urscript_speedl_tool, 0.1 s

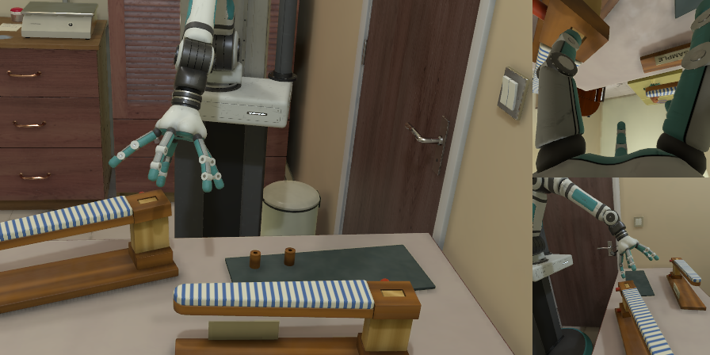R -154 584 1160, -12 85 -51, 35 -45 -82, 158, tips 0 -90 147, 112 -37 129, 53 73 147, -53 73 147, -112 -36 129. Base. Camera 1629, 3 44 90, 100 -6 0

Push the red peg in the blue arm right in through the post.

speedl(in_tool([0.021, -0.011, 0.049, 0.00, 0.00, 0.00]), a=5)
rq_move(0)
set_thumb([0.000, 0.000, 0.000])
set_index([0.000, 0.000, 0.000])
set_middle([0.000, 0.000, 0.000])
set_ring([0.000, 0.000, 0.000])
set_little([0.000, 0.000, 0.000])
set_base([0.000, 0.000, 0.00])
